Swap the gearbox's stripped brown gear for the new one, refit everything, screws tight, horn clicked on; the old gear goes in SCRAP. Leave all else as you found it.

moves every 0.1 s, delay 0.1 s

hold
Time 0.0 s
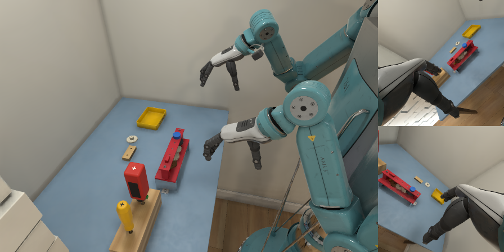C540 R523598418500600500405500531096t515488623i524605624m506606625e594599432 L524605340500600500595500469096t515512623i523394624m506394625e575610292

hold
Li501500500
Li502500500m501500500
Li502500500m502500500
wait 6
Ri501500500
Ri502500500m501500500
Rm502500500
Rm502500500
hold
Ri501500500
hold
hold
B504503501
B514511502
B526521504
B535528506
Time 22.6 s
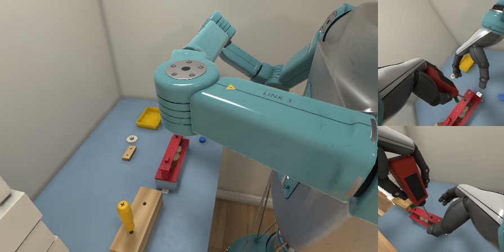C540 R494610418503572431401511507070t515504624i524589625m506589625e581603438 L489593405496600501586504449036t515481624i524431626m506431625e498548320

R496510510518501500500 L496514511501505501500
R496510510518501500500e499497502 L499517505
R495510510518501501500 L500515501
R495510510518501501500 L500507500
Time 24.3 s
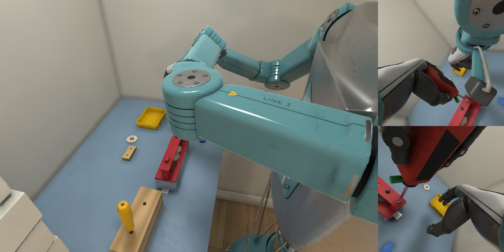C540 R488624433500600500401500516070t515504624i524589625m506589625e580600440 L487601409495600502583505444036t515481624i524431626m506431625e499552321

hold
L500501499
L499504499
L499505500
L500505500
L501504500
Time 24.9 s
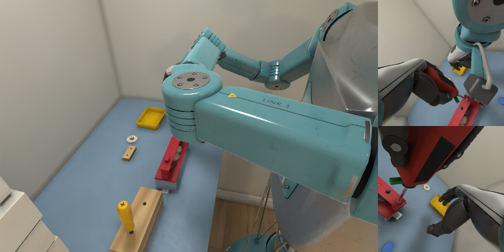C540 R488624433500600500401500516070t515504624i524589625m506589625e580600440 L487603409495600502583505444036t515481624i524431626m506431625e499554321

L500504500
L499505500
hold
hold
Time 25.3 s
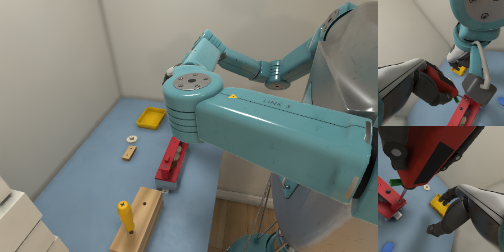C540 R488624433500600500401500516070t515504624i524589625m506589625e580600440 L487603409495600502582505444036t515481624i524431625m506431625e499554321

L499506499
hold
hold
hold
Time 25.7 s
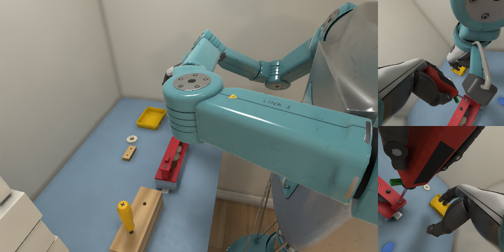C540 R488624433500600500401500516070t515504624i524589625m506589625e580600440 L487603409495600502582505444036t515482624i524431625m506431625e499554321

hold
hold
hold
hold
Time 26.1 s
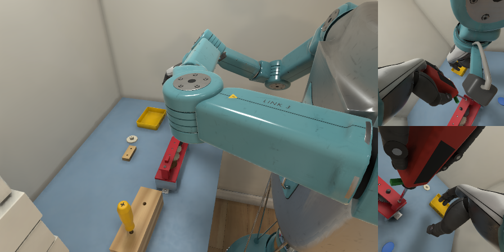C540 R488624433500600500401500516070t515504624i524589625m506589625e580600440 L487603409495600502582505444036t515482624i524431625m506431625e499554321

hold
L499506499
hold
hold
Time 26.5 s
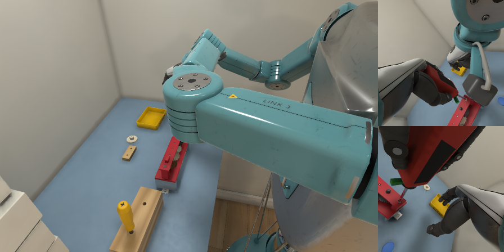C540 R488624433500600500401500516070t515504624i524589625m506589625e580600440 L487603409495600502582505444036t515482624i524431625m506431625e499554321

hold
L499506499
hold
hold
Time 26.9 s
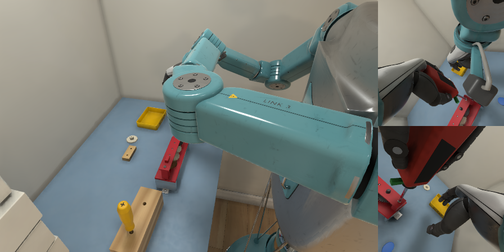C540 R488624433500600500401500516070t515504624i524589625m506589625e580600440 L487603409495600502582505444036t515482624i524431625m506431625e499554321

hold
hold
hold
hold
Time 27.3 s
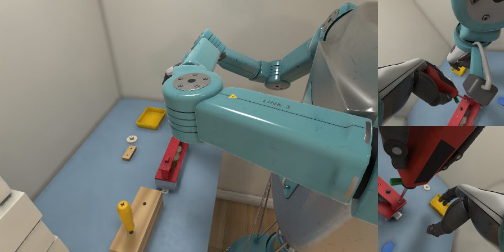C540 R488624433500600500401500516070t515504624i524589625m506589625e580600440 L487603409495600502582505444036t515482624i524431625m506431625e499554321

hold
Lt504469491i498519494
hold
hold
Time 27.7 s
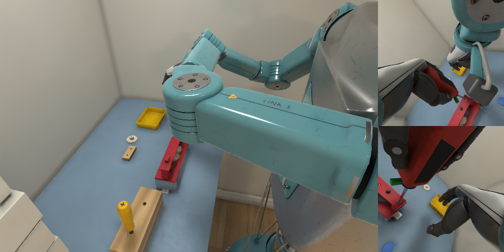C540 R488624433500600500401500516070t515504624i524589625m506589625e580600440 L487603409495600502582505444036t515482624i524431625m506431625e499554321

hold
L500506500
hold
hold
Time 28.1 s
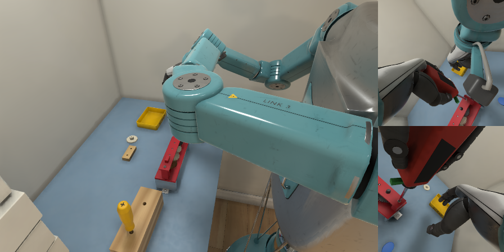C540 R488624433500600500401500516070t515504624i524589625m506589625e580600440 L487603409495600502582505444036t515482624i524431625m506431625e499554321

hold
hold
hold
hold
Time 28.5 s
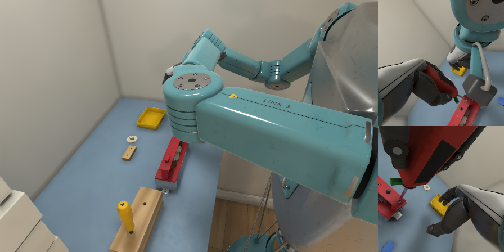C540 R488624433500600500401500516070t515504624i524589625m506589625e580600440 L487603409495600502582505444036t515482624i524431625m506431625e499554321

hold
hold
hold
hold
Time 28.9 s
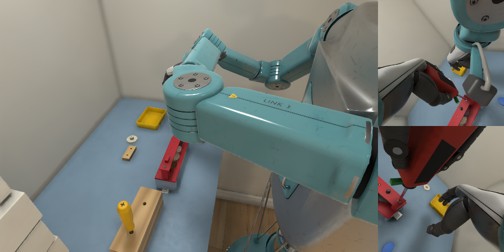C540 R488624433500600500401500516070t515504624i524589625m506589625e580600440 L487603409495600502582505444036t515482624i524431625m506431625e499554321

hold
hold
hold
hold
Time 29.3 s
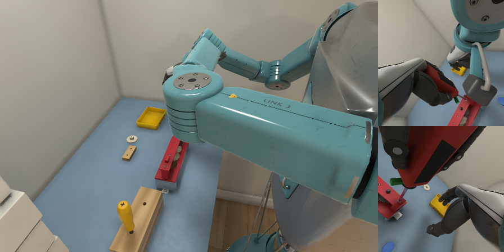C540 R488624433500600500401500516070t515504624i524589625m506589625e580600440 L487603409495600502582505444036t515482624i524431625m506431625e499554321

hold
hold
hold
hold
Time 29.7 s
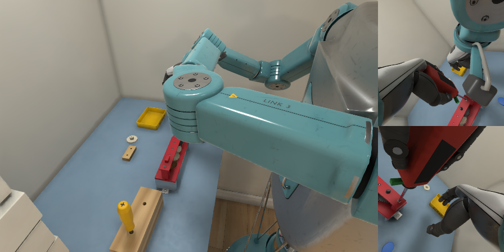C540 R488624433500600500401500516070t515504624i524589625m506589625e580600440 L487603409495600502582505444036t515482624i524431625m506431625e499554321

hold
hold
hold
hold
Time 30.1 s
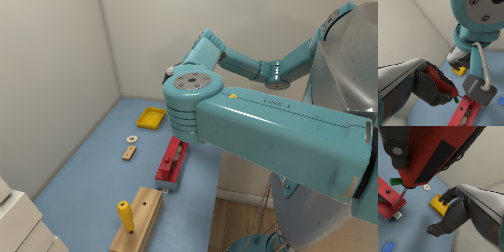C540 R488624433500600500401500516070t515504624i524589625m506589625e580600440 L487603409495600502582505444036t515482624i524431625m506431625e499554321

hold
hold
hold
hold
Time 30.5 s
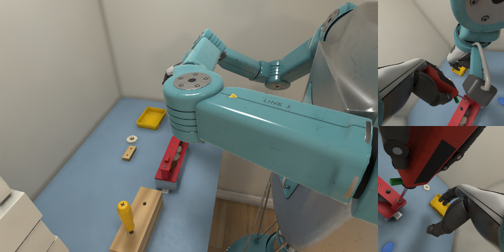C540 R488624433500600500401500516070t515504624i524589625m506589625e580600440 L487603409495600502582505444036t515482624i524431625m506431625e499554321

L499494499
L499483497
L497477489
L495480477
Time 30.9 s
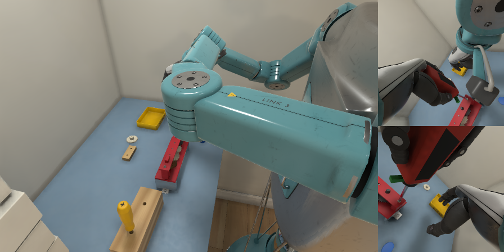C540 R488624433500600499401500516070t515504624i524589625m506589625e580600440 L487599408495600502582505444036t516482624i524431625m506431625e498551319

L491488463
L488495452e475497455
L487499447e477499451
L488499447e481500449
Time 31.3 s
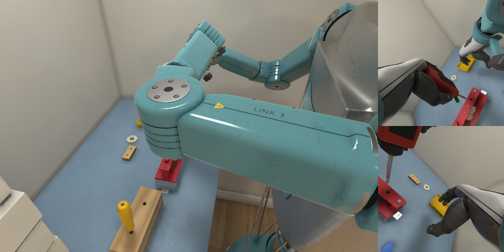C540 R488624433500600499401500516070t515504624i524589625m506589625e580600440 L483595392495600502583506444036t516482624i524431625m506431625e488550302

L488499448499500499500e485500448
L488500450e490500451
L490504459e494502459
L494508471e497504469
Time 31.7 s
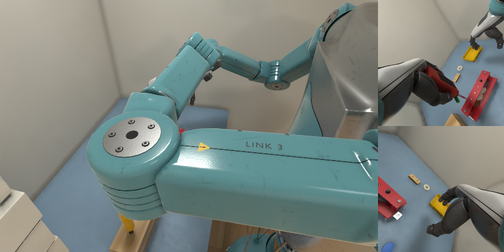C540 R488624433500600499401500516070t515504624i524589625m506589625e580600440 L478595370495600502583505444036t516482624i524431625m506431625e484551282

L497514484e500508485
L498517494e501509494
L500513499e501507500
Le500501500
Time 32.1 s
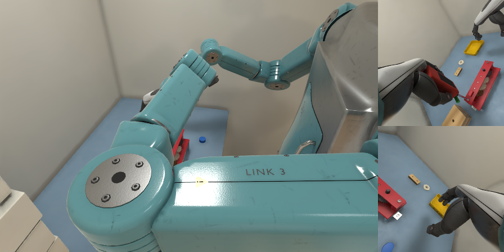C540 R488624433500600500401500516070t515504624i524589625m506589625e580600440 L477601364496600502583504444036t516482624i524431625m506431625e484554277

hold
hold
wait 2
L499499500
L499501500
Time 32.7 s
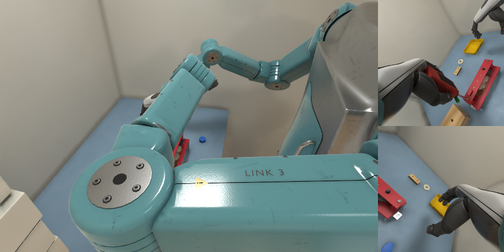C540 R488624433500600500401500516070t515504624i524589625m506589625e580600440 L477602364496600502583504444036t516482624i524431625m506431625e484554277

L500503500
L500504500
L500505500
L500505500
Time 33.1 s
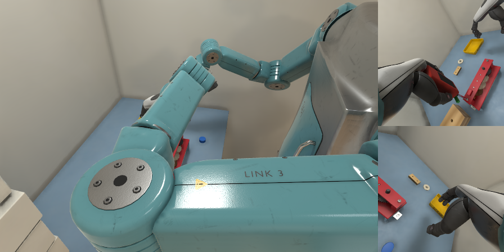C540 R488624433500600500401500516070t515504624i524589625m506589625e580600440 L477603364496600502583505444036t516482624i524431625m506431625e484555277

L500505500
hold
L499506499
hold
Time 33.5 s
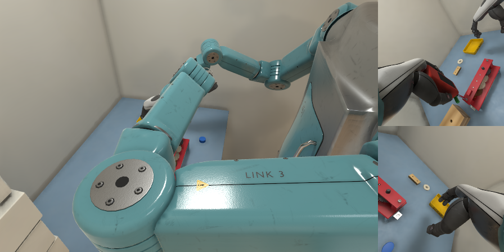C540 R488624433500600500401500516070t515504624i524589625m506589625e580600440 L477603364496600502582505444036t516482624i524431625m506431625e484555277

L500506499
hold
hold
hold
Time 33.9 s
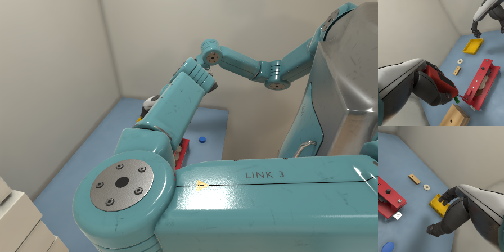C540 R488624433500600500401500516070t515504624i524589625m506589625e580600440 L477603364496600502583505444036t516482624i524431625m506431625e484555277

hold
hold
hold
hold
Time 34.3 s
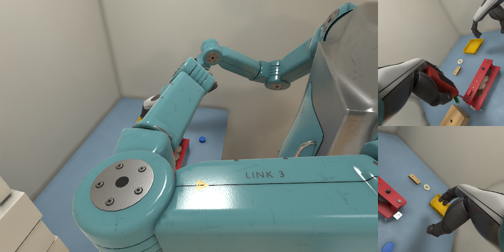C540 R489624433500600500401500516070t515504624i524589625m506589625e580600440 L477603365496600502582505444036t516482624i524431625m506431625e484555277

hold
hold
L500506499
hold
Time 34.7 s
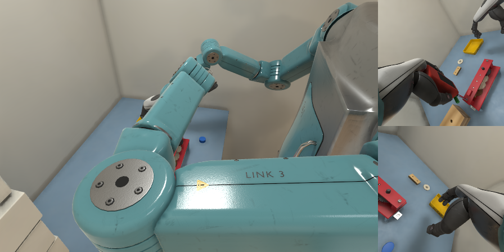C540 R489624433500600500401500516070t515504624i524589625m506589625e580600440 L477603365496600502582505444036t516482624i524431625m506431625e484555277

hold
hold
hold
L499506499
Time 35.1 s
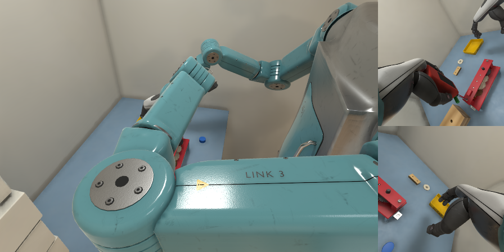C540 R489624433500600500401500516070t515504624i524589625m506589625e580600440 L477603365496600502582505444036t516482624i524431625m506431625e484555277

hold
hold
hold
hold
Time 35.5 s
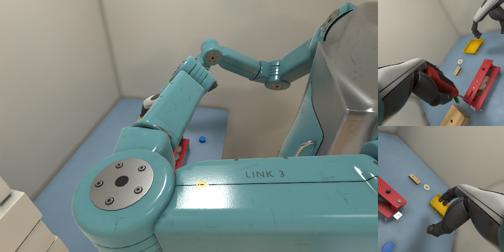C540 R489624433500600500401500516070t515504624i524589625m506589625e580600440 L477603365496600502582505444036t516482624i524431625m506431625e484555277

hold
hold
hold
hold
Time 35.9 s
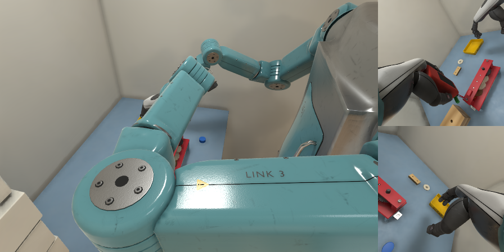C540 R488624433500600500401500516070t515504624i524589625m506589625e580600440 L477603365496600502582505444036t516482624i524431625m506431625e484555277

L500506499
hold
L500506499
hold
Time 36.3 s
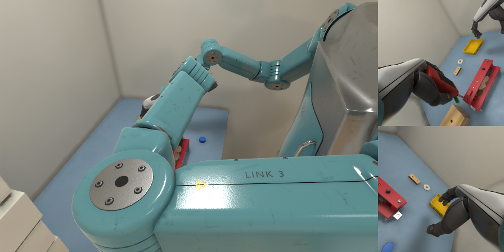C540 R488624433500600500401500516070t515504624i524589625m506589625e580600440 L477603365496600502583505444036t516482624i524431625m506431625e484555277

hold
Li497520493m499517493
hold
hold
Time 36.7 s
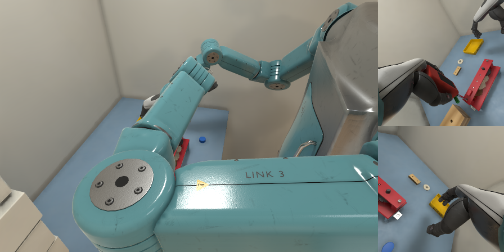C540 R488624433500600500401500516070t515504624i524589625m506589625e580600440 L477603365496600502583505444036t516482624i524431625m506431625e484555277

hold
hold
hold
hold
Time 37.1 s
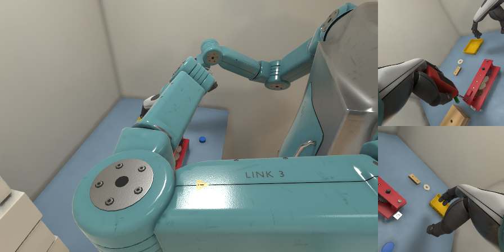C540 R488624433500600500401500516070t515504624i524589625m506589625e580600440 L477603365496600502582505444036t516482624i524431625m506431625e484555277

hold
hold
hold
hold
